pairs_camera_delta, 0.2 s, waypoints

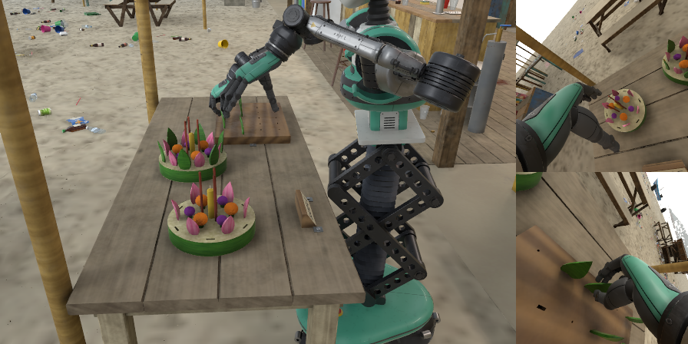R -138 -239 1731, 7 74 67, -99 10 -1, 15, tips 15 32 124, 24 62 125, 6 63 124, -10 41 65, -21 39 59. L -17 -148 1025, 0 89 45, 98 -9 18, 96, tips 15 12 123, 21 -106 124, 4 -106 125, -13 -107 122, -28 -104 102. Base. Camera 612, 0 -89 -45

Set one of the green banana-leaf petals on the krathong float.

R: position x=+0 y=+0 z=+0 rotation rx=+0.0 ry=+0.4 rz=+0.2 grip=-8 thumb thumb_x=+0 thumb_y=+4 thumb_z=+1 index index_x=+0 index_y=-6 index_z=+0 middle middle_x=+0 middle_y=-5 middle_z=+1 ring ring_x=-1 ring_y=+0 ring_z=+1 little little_x=+0 little_y=+0 little_z=+1 | L: position x=+0 y=+0 z=-1 | base forward=+0 left=+0 turn_left=+0.0
